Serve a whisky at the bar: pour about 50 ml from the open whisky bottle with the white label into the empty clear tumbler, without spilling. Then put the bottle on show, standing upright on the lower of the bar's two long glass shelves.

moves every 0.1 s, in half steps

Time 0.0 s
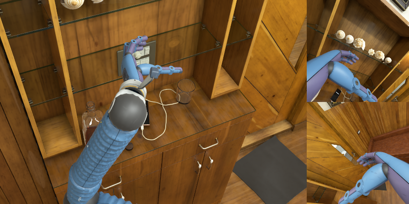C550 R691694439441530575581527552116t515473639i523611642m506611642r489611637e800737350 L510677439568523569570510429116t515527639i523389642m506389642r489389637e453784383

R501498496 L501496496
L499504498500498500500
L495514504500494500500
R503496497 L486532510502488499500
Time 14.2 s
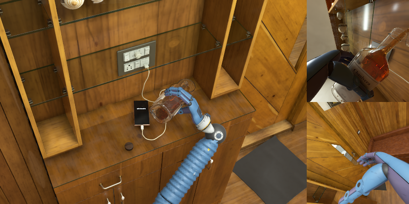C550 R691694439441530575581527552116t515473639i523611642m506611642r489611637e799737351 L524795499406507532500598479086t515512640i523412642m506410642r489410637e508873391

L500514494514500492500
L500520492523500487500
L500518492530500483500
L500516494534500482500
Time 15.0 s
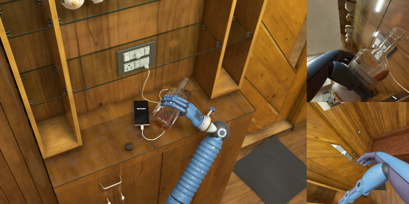C550 R691694439441530575581527552116t515473639i523611642m506611642r489611637e799737351 L524804499411525538530595508086t515512640i523412642m506410642r489410637e522881392

L510502507499508467500
L509502508499508469500
L506502507497508470500
L506500505499508473500
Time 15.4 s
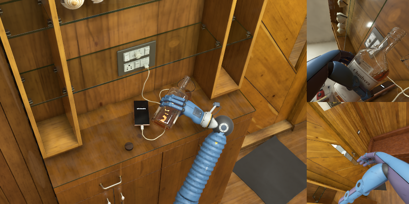C550 R691694439441530575581527552116t515473639i523611642m506611642r489611637e799737351 L526807502421545542551586504086t515512640i523412642m506410642r489410637e534883396

L506498505499506475500
L506498505498506480500e528502517
L505498503499506484500
hold
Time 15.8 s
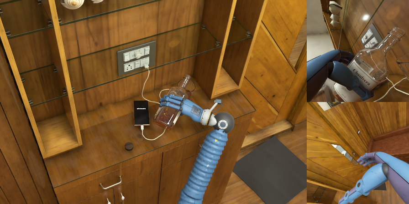C550 R691694439441530575581527552116t515473639i523611642m506611642r489611637e799737351 L528809503430555545562578501086t515512640i523412642m506410642r489410637e540884399

hold
hold
L501494498
hold
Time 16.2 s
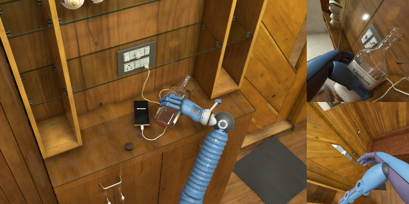C550 R691694439441530575581527552116t515473639i523611642m506611642r489611637e799737351 L528809503430555545562578501086t515512640i523412642m506410642r489410637e540884399

hold
hold
hold
hold
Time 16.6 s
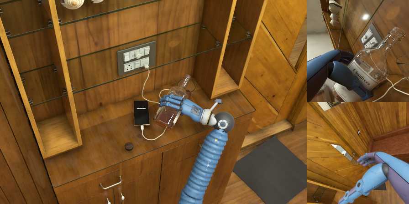C550 R691694439441530575581527552116t515473639i523611642m506611642r489611637e799737351 L528809503430555545562578501086t515512640i523412642m506410642r489410637e540884399

hold
hold
hold
hold
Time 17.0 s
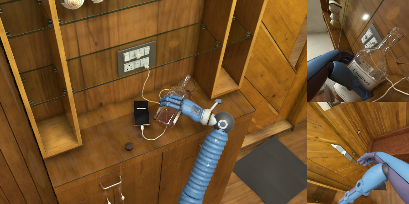C550 R691694439441530575581527552116t515473639i523611642m506611642r489611637e799737351 L528809503430555545562578501086t515512640i523412642m506410642r489410637e540884399

hold
hold
hold
hold
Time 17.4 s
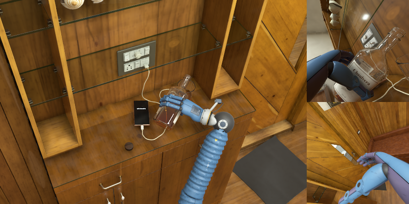C550 R691694439441530575581527552116t515473639i523611642m506611642r489611637e799737351 L528809503430555545562578501086t515512640i523412642m506410642r489410637e540884399

hold
L507490496503502495500
L513488494506502492500
L523488493512504490500
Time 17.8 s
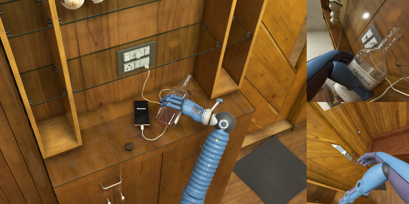C550 R691694439441530575581527552116t515473639i523611642m506611642r489611637e799737351 L529808503432556548565576503086t515512640i523412642m506410642r489410637e542884400

L529486494517504487500
L535484492522506483500
L540484493525506480500e544508502
L543486496525508480500e544508502
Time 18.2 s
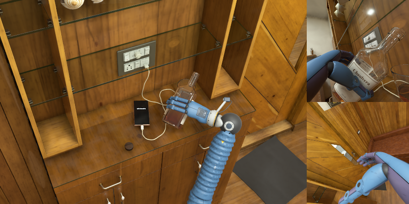C550 R691694439441530575581527552116t515473639i523611642m506611642r489611637e799737351 L537807503442555560575566512086t515512640i523412642m505410642r489410637e550886400

L543486498525508480500e549508503
L544488500524506481500e551508502
L546488499524506481500e548506501
L546490501524506481500e548506499
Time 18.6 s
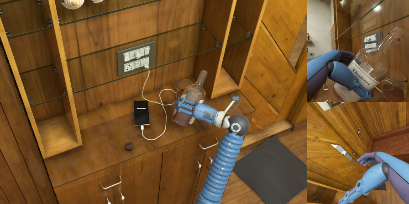C550 R691694439441530575581527552116t515473639i523611642m506611642r489611637e799737351 L547805504453551572584552518086t514512640i523412642m505410642r489410637e560888400

L545492504524506481500e548506499
L546492507522506481500e544504500
L547492511522506481500e518500503
L550494513522506483500e496496507
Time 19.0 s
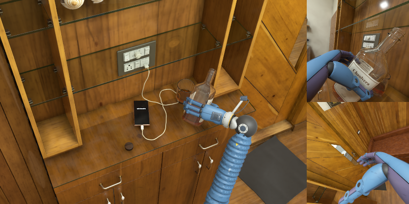C550 R691694439441530575581527552116t515473639i523611642m506611642r489611637e799737351 L556805507462545581590538522086t514512640i523412642m505410642r489409637e568888400

L548498515520506484500t503460501i499525496m500515497r501506500e506498505
L549500517520506484500e514500504
R499496496 L552500520520506484500e497494511
L552502522518506484500e499494511
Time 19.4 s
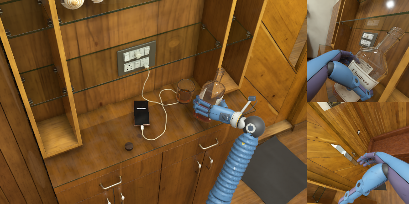C550 R692694439441530575581527552116t515473639i523611642m506611642r489611637e799737351 L569805512471534589595522523086t514511640i523411642m505409642r489409638e568887402

L553502524518506484500e517496508
L555502524518508484500e504494513
L553502524518506484500e496492516
L550500523518506484500t504461502m500516498e514494511
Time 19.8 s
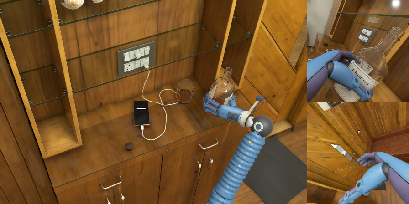C550 R692694439441530575581527552116t515473639i523611642m506611642r489611637e799737351 L581806518478524594597508521086t514511640i523411642m505409642r489409638e568886404

L550500523516506485500e530498504
L538500516513504488500e518498503
L526498511508502493500e498496509
L511496503503502497500e493496506
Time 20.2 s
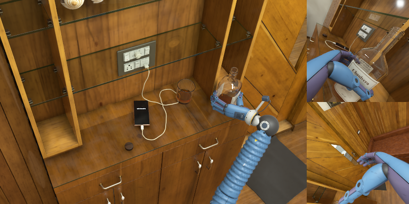C550 R692694439441530575581527552116t515473639i523611642m506611642r489611637e799737351 L589807522482517597598500519086t514511640i523411642m505409642r489409638e571885405

Le497500503
hold
L498494499
hold
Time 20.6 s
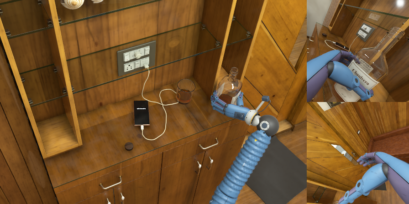C550 R692694439441530575581527552116t515473639i523611642m506611642r489611637e799737351 L589807522482517597598499518086t514511640i523411642m505409642r489409638e571885406

hold
hold
L496496499
hold
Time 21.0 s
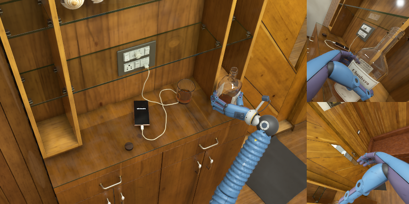C550 R692694439441530575581527552116t515473639i523611642m506611642r489611637e799737351 L589807522482518597598499518086t514511640i523411642m505409642r489409638e571885406

hold
hold
Lt505461501r500506499
L499498496
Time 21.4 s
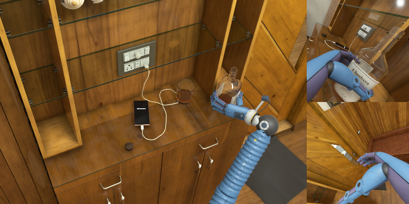C550 R692694439441530575581527552116t515473639i523611642m506611642r489611637e799737351 L589807522482518597598499518086t515511640i523411642m505409642r489409638e571885406

L496502495499500498500
L496506495
L496506495
L497504497
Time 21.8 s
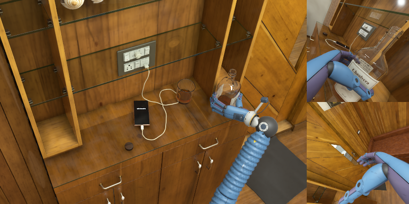C550 R692694439441530575581527552116t515473639i523611642m506611642r489611637e799737351 L588809522482518597598499518086t516511640i523411642m505409642r489409637e571886404

L497502497t502461502i499527496
L499502498
L499502498
L499502498
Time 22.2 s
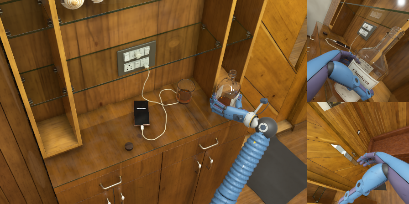C550 R692694439441530575581527552116t515473639i523611642m506611642r489611637e799737351 L588810522482518597598499518086t515511640i523411642m506409642r489409637e571887403

L497504497
L497494497
hold
L499494498
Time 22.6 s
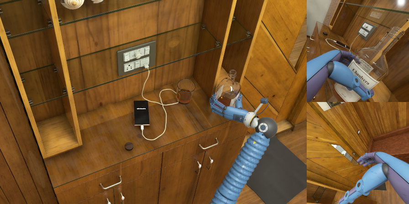C550 R692694439441530575581527552116t515473639i523611642m506611642r489611637e799737351 L588810522482518597598499518086t515511640i523411642m506409642r489409637e571887403

hold
hold
hold
L498496499t501481503i499513499m500508499r500503500
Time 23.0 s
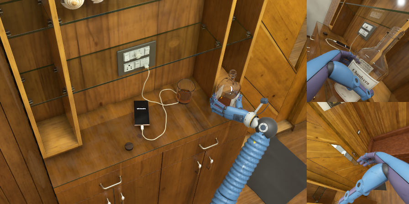C550 R692694439441530575581527552116t515473639i523611642m506611642r489611637e799737351 L588810522482518597598499518086t515511640i523411642m506409642r489409637e571887403

Lt499500500i500500501m500501500r501500500
Lt500501500i500499500m500499500r500499500
hold
Lt501489503i500506500m500505500r500504500
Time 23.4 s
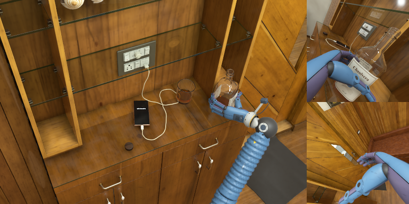C550 R692694439441530575581527552116t515473639i523611642m506611642r489611637e799737351 L588810522482518597598499518110t514526636i523401642m506401643r489402637e571887403

Li500507500m500505500r500504500
Lt501494501i500501500m500500499r500499500
Lt501505499i500492500m500492499r500492500
L499498498t501508500i500486500m500489500r501489500
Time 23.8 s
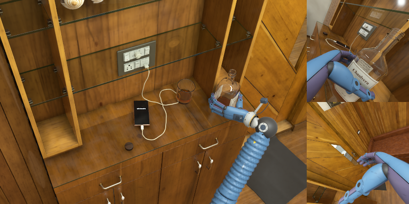C550 R692694439441530575581527552116t515473639i523611642m506611642r489611637e799737351 L588810522482518597598499518105t515519641i523400642m506399642r489399638e571887403

Lt501509498i500488500m500489500r501489500
Lt500506498i500492500m500492500r500492500
hold
hold
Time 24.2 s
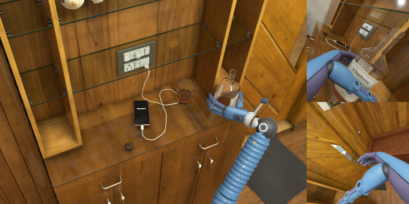C550 R692694439441530575581527552116t515473639i523611642m506611642r489611637e799737351 L588810522482518597598499518116t515526639i523389642m506390642r489389638e571887403

Lt500501500
hold
hold
hold
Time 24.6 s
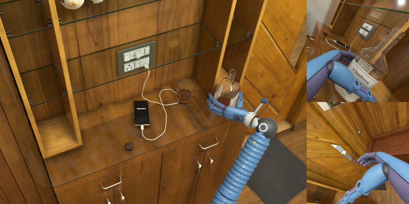C550 R692694439441530575581527552116t515473639i523611642m506611642r489611637e799737351 L588810522482518597598499518116t515527639i523389642m506389642r489389638e571887403

hold
L500496492
L502496479
L506494463
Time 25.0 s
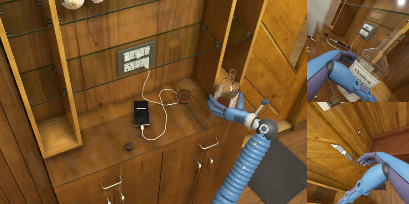C550 R692694439441530575581527552116t515473639i523611642m506611642r489611637e799737351 L589810519482518597598499518116t515527639i523389642m506389642r489389638e571887402

L510492447502500499500
L512492434e500516473
L511494422e497518468
L492492421498502499500e487520462
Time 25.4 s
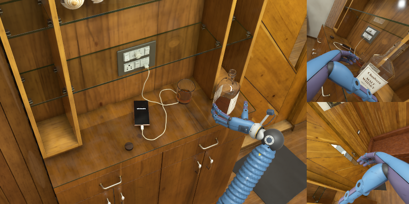C550 R692694439441530575581527552116t515473639i523611642m506611642r489611637e799737351 L591809505483518597598499518116t515527639i523389642m506389642r489389638e571891396

L462496428498504499500e469520457
L435496440496506499500e448518457
L418500453496508499500e436516458
L411500474496508499500e429510464
